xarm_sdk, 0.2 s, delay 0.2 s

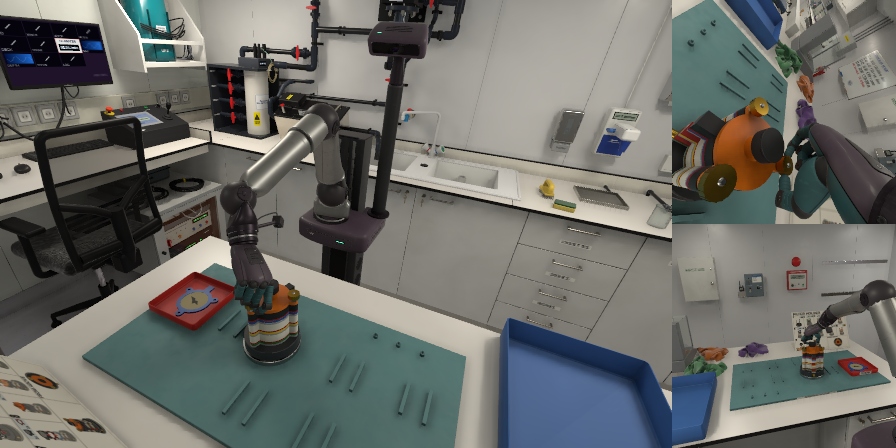R 681 108 163, 32 -12 -94, 35 94 0, 12, tips 11 28 108, 17 65 108, 6 44 63, -10 41 57, -22 41 52. Base. Camera 1087 473 661, -81 -35 -47, -43 90 6
arm.set_servo_cartesian([681.5, 108.2, 162.8, 179.9, 20.0, 159.2])
arm.set_gripper_position(105)
arm.move_thumb(10.8, 27.7, 107.8)
arm.move_index(17.5, 65.2, 108.3)
arm.move_middle(6.5, 44.0, 63.5)
arm.move_ring(-10.0, 41.4, 56.7)
arm.move_little(-22.2, 40.6, 51.6)
base.move(0.0, 0.0, 0.0)

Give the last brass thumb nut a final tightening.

arm.set_servo_cartesian([681.4, 108.0, 162.5, 180.0, 20.0, 159.2])
arm.set_gripper_position(192)
arm.move_thumb(15.4, 21.2, 106.5)
arm.move_index(16.3, 72.2, 107.5)
arm.move_middle(6.5, 43.9, 72.2)
arm.move_ring(-10.0, 40.1, 62.1)
arm.move_little(-20.6, 38.3, 56.3)
